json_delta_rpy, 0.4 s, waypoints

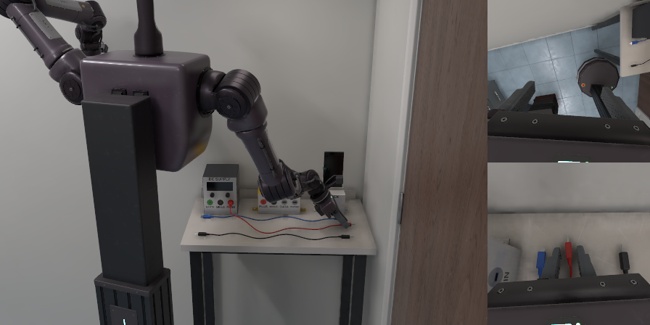R 562 -425 16, 25 -60 -76, -92 -38 0, 26. L 374 414 452, 0 0 -100, 0 -100 0, 110. Base. Camera -1119 -699 874, 87 34 -35, 35 -94 -1

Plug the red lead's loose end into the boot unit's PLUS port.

{"right": {"position": {"x": 0.1, "y": -0.1, "z": 0.2}, "grip": 0.02}, "left": {"position": {"x": 0.1, "y": 0.0, "z": 0.0}, "rotation": {"roll": 0.0, "pitch": 0.1, "yaw": 0.0}}, "base": {"forward": -0.2, "left": 0.0, "turn_left": 0.0}}
